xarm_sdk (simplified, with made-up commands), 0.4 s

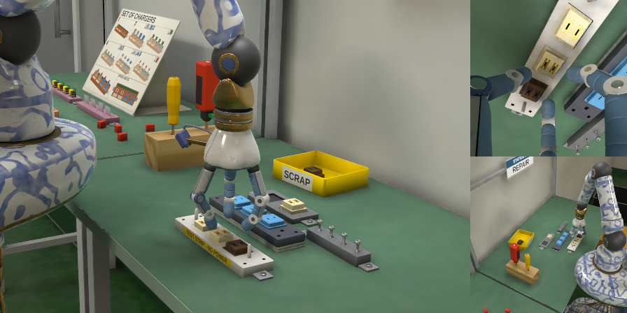R 192 -352 56, 0 2 -100, 91 -42 -1, 46, tips 0 -31 146, 27 16 146, -27 15 147. Base. Camera -674 -937 467, 80 53 -28, 56 -83 3
arm.set_servo_cartesian([192.3, -351.6, 55.7, -179.5, -1.0, 65.2])
arm.set_gripper_position(278)
arm.move_thumb(0.0, -30.7, 146.4)
arm.move_index(27.4, 15.7, 146.2)
arm.move_middle(-27.4, 15.4, 146.8)
base.move(0.0, 0.0, 0.0)

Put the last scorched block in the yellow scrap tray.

arm.set_servo_cartesian([177.2, -387.0, 52.6, -179.5, -0.8, 65.2])
arm.set_gripper_position(279)
arm.move_thumb(0.0, -30.1, 146.3)
arm.move_index(28.0, 15.6, 146.2)
arm.move_middle(-27.9, 16.0, 146.6)
base.move(0.0, 0.1, 0.0)
